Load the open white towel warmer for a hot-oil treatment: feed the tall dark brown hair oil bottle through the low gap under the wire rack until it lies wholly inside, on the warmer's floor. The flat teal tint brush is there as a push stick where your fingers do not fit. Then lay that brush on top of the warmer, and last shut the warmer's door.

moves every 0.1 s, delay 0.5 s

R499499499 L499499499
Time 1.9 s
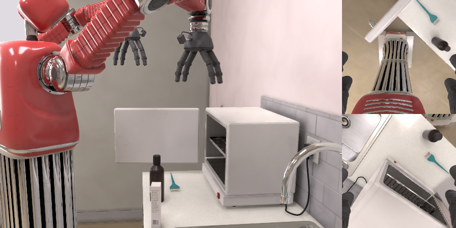C509 R523510509500600500429500570126t518426647i518574647m482574647r482426647e487453435 L458496582500600500571500430126t518574647i518426647m482426647r482574647e387451620

hold
R500499499500499500500
R500500497500498500500
R500501495501497500500
R500501493501495501500e498504494
R500502492501493501500e498503494
R500503492501492501500e499506492
R500504490502491501500e499509490
R500505489502490501500e498510489 L500499500
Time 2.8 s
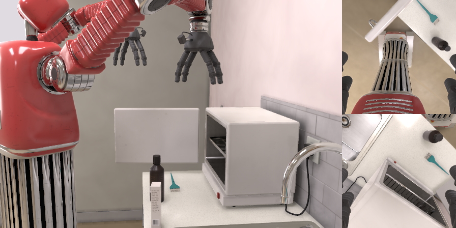C509 R523510508500600500427500569126t518426647i518574647m482574647r482426647e488455433 L458496582500600500571500430126t518574647i518426647m482426647r482574647e387451620

R500507489502488501500e498511488
R499509488502486501500e499513488
R498509489503484501500e499514487
R498510489503483501500e500516487
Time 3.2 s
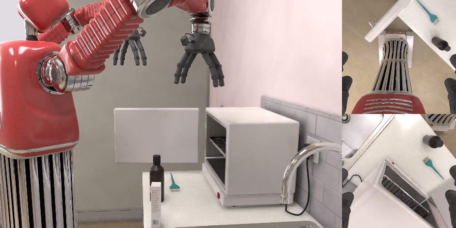C509 R523512504498600502420497559126t518426647i518574647m482574647r482426647e487457430 L458496582500600500571500430126t518574647i518426647m482426647r482574647e387451620

R497512490504482501500e500517488
R496513492504480502500e500519488
R495514493504478502500e502521490
R494516495505476501500e502522490
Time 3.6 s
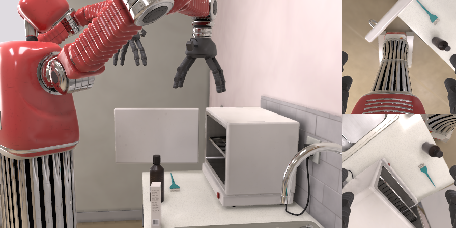C509 R523516500495600506409493541126t518426647i518574647m482574647r482426647e486463424 L458496582500600500571500430126t518574647i518426647m482426647r482574647e387451620

R493516498506474500500
R492517500506473500500
R491517502507471500500e506526495
R490517505508470500500e507527497
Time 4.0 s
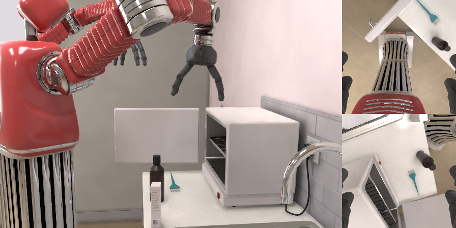C509 R522521497491599509402490517126t518426647i518574647m482574647r482426647e486469420 L458496582500600500571500430126t518574647i518426647m482426647r482574647e387451620

R489517508508469499500e508526500
R487517511508467499500e509526502
R487516514509466498500e511525506
R486515516509465497500e511524506
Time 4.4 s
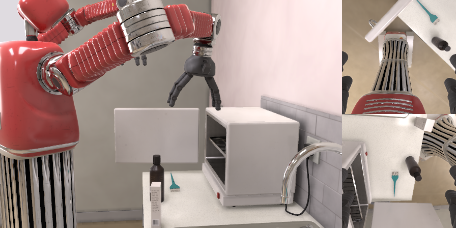C509 R518529496486598514403490477126t518426647i518574647m482574647r482426647e487479417 L458496582500600500571500430126t518574647i518426647m482426647r482574647e387451620

R485512516509464497500e512521509
R484511518509463496500e513520512
R483510519509463496500
R483509520510462495500
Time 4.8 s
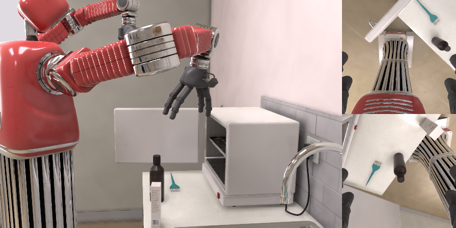C509 R513537500479596518425496434126t518426647i518574647m482574647r482426647e490490416 L458496582500600500571500430126t518574647i518426647m482426647r482574647e387451620

R483507520510462495500e513513517 Le501500500
R482506520509463495500e515509519
R480505522509459493500e516507521
R482504520508461493500e515506523
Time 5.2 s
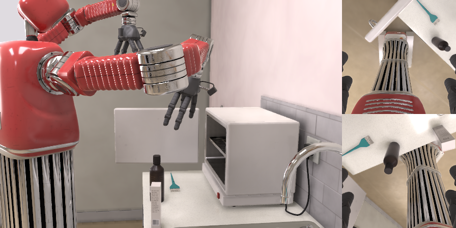C509 R506543509474595518477512403126t518426647i518574647m482574647r482426647e497502422 L458496582500600500571500430126t518574647i518426647m482426647r482574647e387451620

R483502518508462494500e513504520
R483501515507463494500e512501520
R483500514507463493500e511498520
R484500514506464493500e511496521
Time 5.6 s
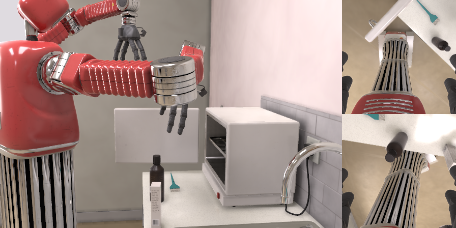C509 R499546518472595515533524409126t518426647i518574647m482574647r482426647e503507430 L458496582500600500571500430126t518574647i518426647m482426647r482574647e387451620

R486500513505466493500e510494521
R488499510504468493500e509495519
R488499508503469494500e508492518
R489499507502471494500e507491519
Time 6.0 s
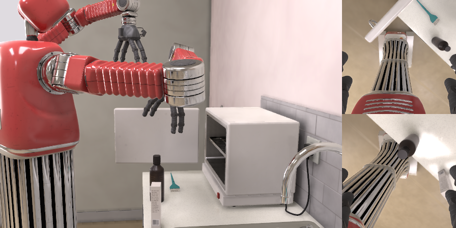C509 R492547525474596510578527444126t518426647i518574647m482574647r482426647e509507439 L458496582500600500571500430126t518574647i518426647m482426647r482574647e387451620

R491498507502473494500e506489517
R492498505501474495500e505490516
R493498504500476495500e504490515 Le500498500
R494499503500478495500e503490513
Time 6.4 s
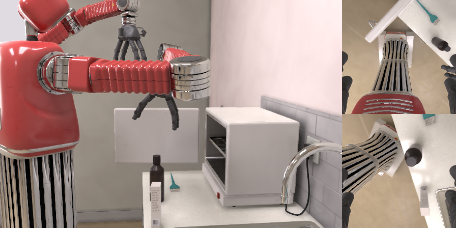C509 R486548530481598504598520490126t518426647i518574647m482574647r482426647e513505448 L458497582500600500571500430126t518574647i518426647m482426647r482574647e387452620

R495498502500480495500e502490512
R496497501500483496500e501491510
R496498501499485497500e501490510
R497499500499487497500e501494508
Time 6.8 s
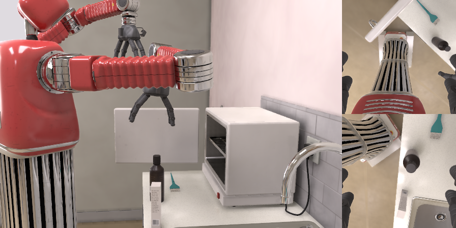C509 R484548532487599500596513525126t518426647i518574647m482574647r482426647e515501453 L458496582500600500571500430126t518574647i518426647m482426647r482574647e387451620

R498498500499489497500
R498498500499492498500e501495504
R498499500499494499500
R499499500500496499500
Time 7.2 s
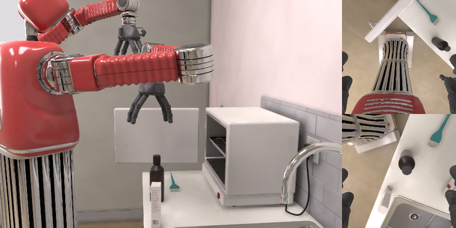C509 R482547533495600496585506553126t518426647i518574647m482574647r482426647e516496459 L458496582500600500571500430126t518574647i518426647m482426647r482574647e387451620

hold
hold
hold
hold
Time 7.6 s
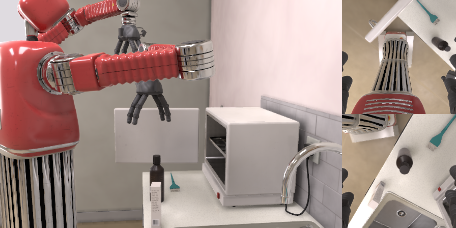C509 R481547533498600495578505563126t518426647i518574647m482574647r482426647e516494462 L458496582500600500571500430126t518574647i518426647m482426647r482574647e387451620

R499498499
R499497499
hold
hold
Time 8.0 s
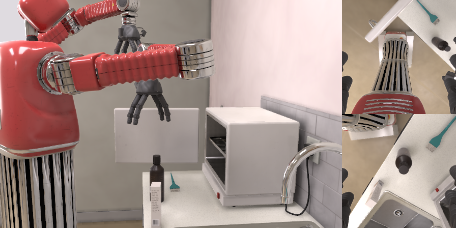C509 R481547533499600495576504565126t518426647i518574647m482574647r482426647e516494462 L458496582500600500571500430126t518574647i518426647m482426647r482574647e387451620

R498500500499500499500
R497508501497498496500t500504500i500496500m500496500r500504500
R495519502493496491500t500507500i500493500m500493500r500507500
R493532504488494486500t500510500i500490500m500490500r500510500e505502550
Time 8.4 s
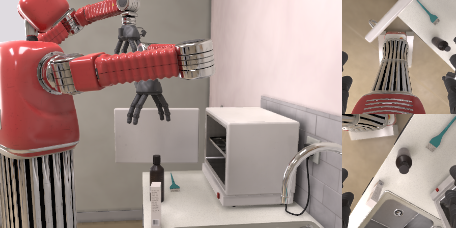C509 R481547533499600495576504565126t518426647i518574647m482574647r482426647e516494462 L458496582500600500571500430126t518574647i518426647m482426647r482574647e387451620

R491542506484493481500t500510500i500490500m500490500r500510500e502506571
R489548507482491478500t500509500i500490500m500490500r500510500e496513584
R489549507483491478500t500507500i500489500m500489500r500511500
R489550506483491478500t500505500i500489500m500489500r500511500
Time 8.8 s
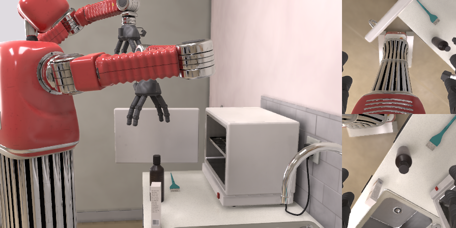C509 R480551534506599490574503567124t518430647i518570647m482570647r482430647e517494468 L458496582500600500571500430126t518574647i518426647m482426647r482574647e387451620

R490546505484491479500t500505500i500489500m500489500r500511500
R491536503487493484500t500506500i500496500m500496500r500504500e471522558
R494523502492495490500t500507500i500496500m500496500r500504500e475508540
R497511501496497495500t500508500i500497500m500497500r500503500e486502521
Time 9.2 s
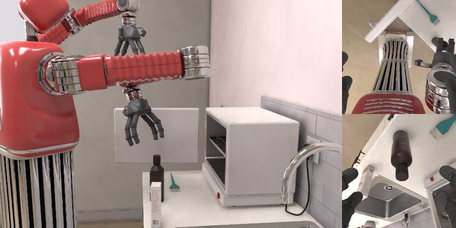C509 R478571536536587468566500575100t518442647i518557647m482557647r482443647e516500501 L458497582500600500571500430126t518574647i518426647m482426647r482574647e387452620

Rt500503500i500488499m500488499r500512499e495501507
Rt500497500i500500499m500500499r500500499
Rt500499500i500501500m500501500r500499500
R500499499t500501499i500501500m500501500r500499500
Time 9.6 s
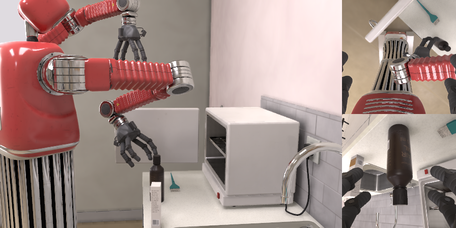C509 R475586538560568458558500581084t518449647i518549647m482549647r482451647e504509527 L458496582500600500571500430126t518574647i518426647m482426647r482574647e387451620

R504504496t500504499i500501500m500501500r500499500e500495500
R509510492t500503500e500492500
R514514490e503495496
R516516488e506504490
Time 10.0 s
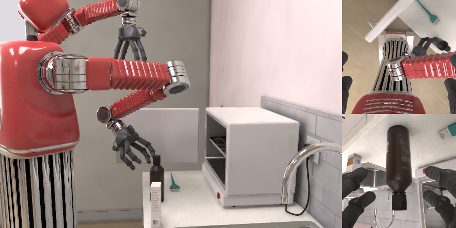C509 R475588538561567457557500582076t518451647i518543646m482543646r482457646e503509529 L458496582500600500571500430126t518574647i518426647m482426647r482574647e387451620

R516517487
R516517487
R513515489
R510511492
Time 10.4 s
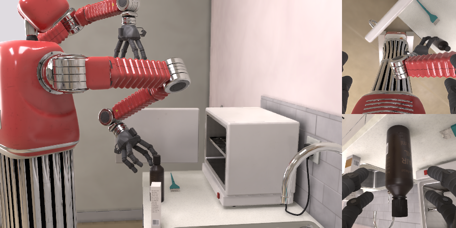C509 R479592535561567457557500582075t518454647i518545646m482545646r482455646e504507528 L458496582500600500571500430126t518574647i518426647m482426647r482574647e387451620

R506506495
hold
hold
hold
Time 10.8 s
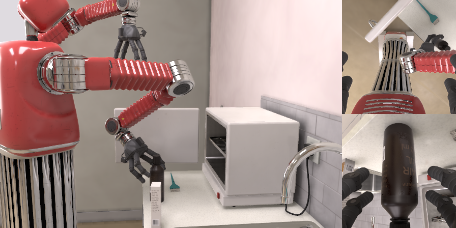C509 R485599530561567457557500582075t518454647i518545646m482545646r482455646e507510523 L458496582500600500571500430126t518574647i518426647m482426647r482574647e387451620

Rt500503500i500496500m500496500r500504500
Rt500504500i500495500m500495500r500505500
Rt500504500i500495500m500495500r500505500
Rt500505500i500495500m500495500r500505500
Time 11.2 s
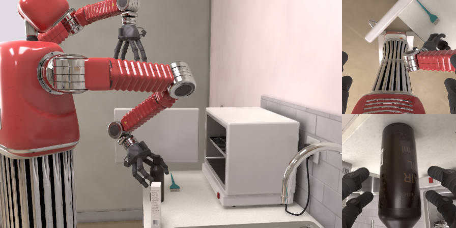C509 R487601529561567457557500582075t518454647i518545646m482545646r482455646e507511522 L458496582500600500571500430126t518574647i518426647m482426647r482574647e387451620

Rt500505500i500495500m500495500r500505500
Rt500505500i500495500m500495500r500505500
Rt500505500i500495500m500495500r500505500
Rt500505500i500495500m500495500r500505500
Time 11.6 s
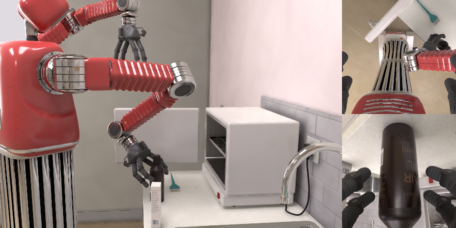C509 R487601529561567457557500582068t518458647i518541646m482541646r482459646e507511522 L458496582500600500571500430126t518574647i518426647m482426647r482574647e387451620

Rt500505500i500495500m500495500r500505500
Rt500505500i500495500m500495500r500505500
Rt500505500i500495500m500495500r500505500
Rt500506500i500495500m500495500r500505500
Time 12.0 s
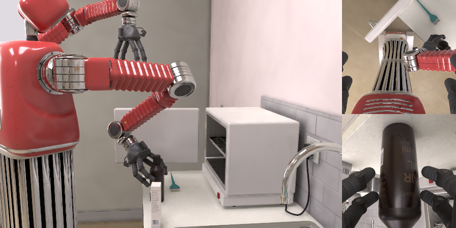C509 R487601529561567457557500582058t518463647i518536646m482536646r482464646e507511522 L458496582500600500571500430126t518574647i518426647m482426647r482574647e387451620

Rt500506500i500495500m500501500r500500501
Rt500505499i500493499m500493499r500507499
Rt500513496i500480494m500479494r500520494
Rt500521492i500469488m500467488r500532488
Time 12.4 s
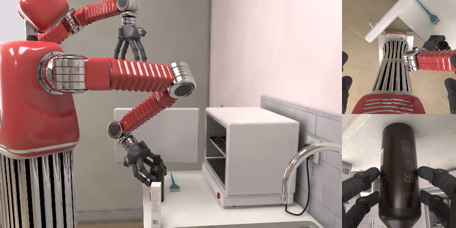C509 R487601529561567457557500582045t518469647i518530646m482531647r482469647e507511522 L458496582500600500571500430126t518574647i518426647m482426647r482574647e387451620

R500494500501501500500t500523491i500467486m500466486r500533486
R500485500i500468487m500468487r500532487
R501479502505505498500t499520492i500470488m500470488
R503477505512512496500t499518493i500473489
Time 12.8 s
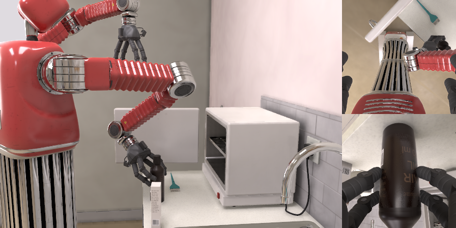C509 R487601529561567457557500582041t518472647i518529647m482531647r482471647e507511522 L458496582500600500571500430126t518574647i518426647m482426647r482574647e387451620

R505479507517517495500
R506485508519518495500
R506489509521519494500
R506490509521519494500
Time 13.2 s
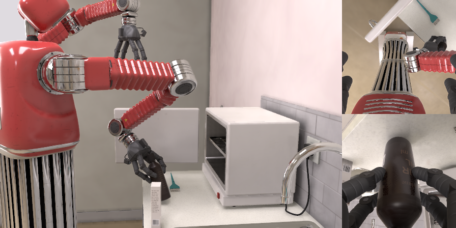C509 R487597529560568458560497580031t519477645i518524645m482525645r482474645e509507520 L458496582500600500571500430126t518574647i518426647m482426647r482574647e387451620

R506491509521520494500
R507492509521520494500
R507493508520519494500
R508494508521520495500
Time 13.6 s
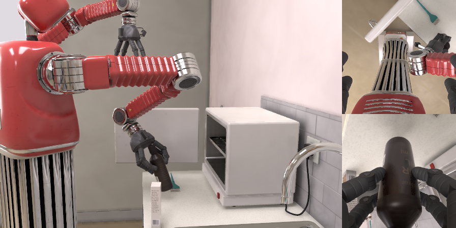C509 R490591533555575463577472557031t519477645i518524645m482525645r482474645e512503512 L458496582500600500571500430126t518574647i518426647m482426647r482574647e387451620

R509496508521520495500
R510497508521519494500
R510498508520519494500
R510499508521520494500
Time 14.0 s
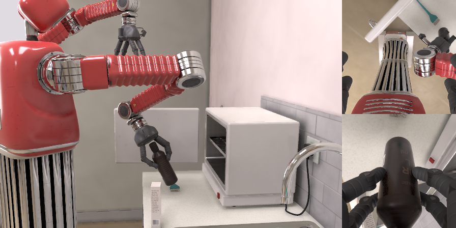C509 R493588537552580470585455526031t519476645i518524645m482525645r482474645e514502506 L458496582500600500571500430126t518574647i518426647m482426647r482574647e387451620

R511499508521520494500
R511500507521519494500
R512500507521519494500
R512501508521519494500
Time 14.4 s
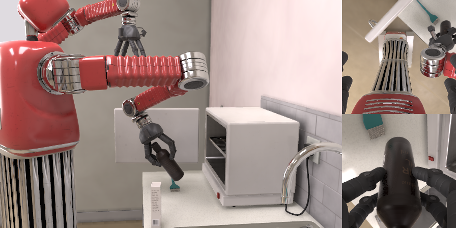C509 R497587541551584482582446480031t519476645i518524645m482525645r482474645e517503496 L458496582500600500571500430126t518574647i518426647m482426647r482574647e387451620

R512502508520519495500e501507492
R513502508521519495500
R513503508521519494500
R513503507521520494500
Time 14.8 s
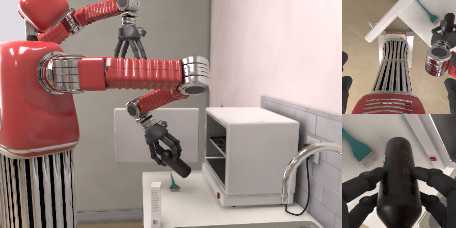C509 R503588545555583493565452441031t519476645i518524645m482525645r482474645e518507490 L458496582500600500571500430126t518574647i518426647m482426647r482574647e387451620

R512503507520519494500
R512503507519518495500
R510502507516515496500
R507501504512511496500
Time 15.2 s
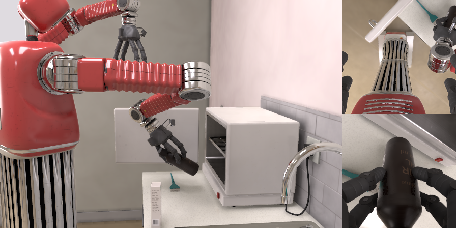C509 R508590548560580500544468416031t519477645i518524645m482525645r482474645e518510488 L458496582500600500571500430126t518574647i518426647m482426647r482574647e387451620

R503500502507507497500
R501498501503503499500
hold
R499498499
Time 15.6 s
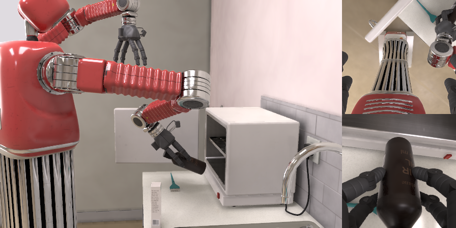C509 R515592552567574505514494401031t519477645i518524645m482525645r482474645e517517486 L458496582500600500571500430126t518574647i518426647m482426647r482574647e387451620

hold
R499498499500499497500
R499499500501499492500
R499501500501500485500e497505521
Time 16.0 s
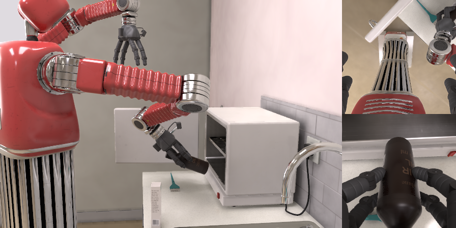C509 R516592553569572506508500400031t519477645i518524645m482525645r482474645e517519486 L458496582500600500571500430126t518574647i518426647m482426647r482574647e387451620

R500501499501500479500e494502535
R500500500502500478500e493499539
R500500500502500483500e492499534
R500499500501500489500
Re497499510
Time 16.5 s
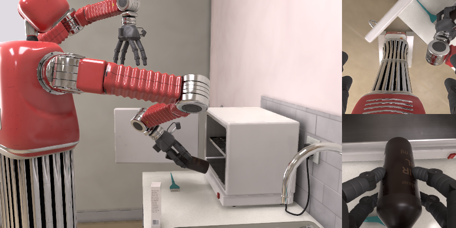C509 R516592553572569507509501400031t519477645i518524645m482525645r482474645e517520487 L458496582500600500571500430126t518574647i518426647m482426647r482574647e387451620

hold
hold
hold
R509499500i501473489m501471489r501530487
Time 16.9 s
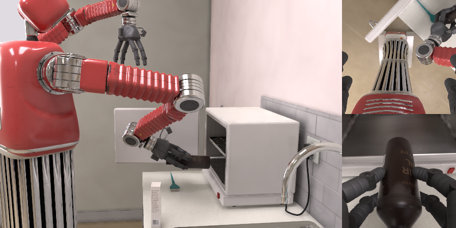C509 R517593553590543508509500400031t519477645i518524645m482525645r482474645e514520503 L458496582500600500571500430126t518574647i518426647m482426647r482574647e387451620

R519499501
R529499502i501473489m501471489r501530488
R534499502
R536499503
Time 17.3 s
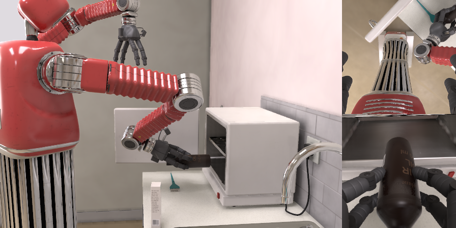C509 R517593553591542508509500400031t519477645i518524645m482525645r482474645e513520504 L458496582500600500571500430126t518574647i518426647m482426647r482574647e387451620

R536499503t499517494i501473489m501471489r501530488
R535499503500500500500i501473489m501471489r501530488
R533500502i501473489m501471489r501530488
R526501502i501473489m501471489r501530488
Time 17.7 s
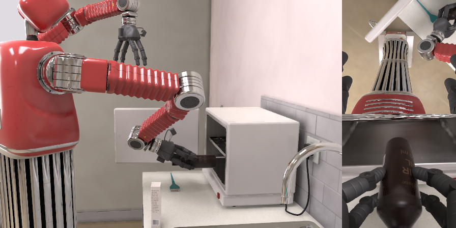C509 R525593554590542508509500400031t519477645i518524645m482525645r482475645e515518501 L458496582500600500571500430126t518574647i518426647m482426647r482574647e387451620

R518502501i501473489m501471489r501530488
R512503500i501473489m501471489r501530488
R508503500i501473489m501471489r501530488
Ri501473489m501471489r501530488
